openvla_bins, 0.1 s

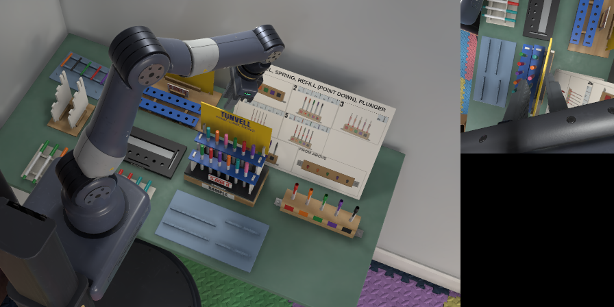R -5 -135 1668, -38 50 78, -9 -86 50, 24. Base. Camera 1689, 4 -51 -86

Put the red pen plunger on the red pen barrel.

122 123 131 129 121 111 57 128 128 128
